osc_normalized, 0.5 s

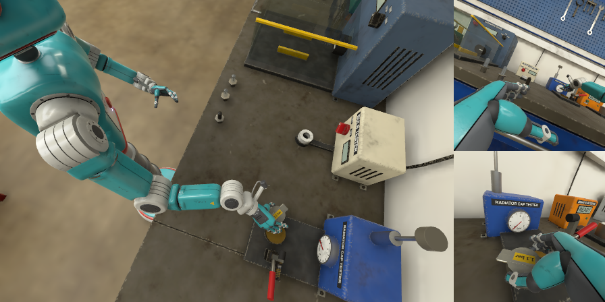R 386 -436 77, 73 -15 -67, -4 -98 17, 49, tips 13 3 82, 14 69 82, 1 54 84, -8 70 80, -18 69 68. L 228 95 36, -17 -99 -3, -95 17 -26, 63, tips 10 8 81, 14 -69 82, 3 -70 83, -8 -70 80, -19 -69 68. Camera 193 -406 676, 23 32 -92, 90 -44 7

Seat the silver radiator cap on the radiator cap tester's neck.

[-0.089, -0.218, -0.074, 0.004, 0.005, -0.654, -0.09, 0.000, 0.000, 0.000, 0.000, 0.000, 0.000, 0.000, 0.000, 0.000, 0.000, 0.000, 0.000, 0.000, 0.000, 0.000, 0.000, 0.001, 0.000, 0.000, 0.000, 0.001, -1.00, 0.000, 0.000, 0.000, 0.000, 0.000, 0.000, 0.000, 0.000, 0.000, 0.000, 0.000, 0.000, 0.000, 0.000, 0.000]
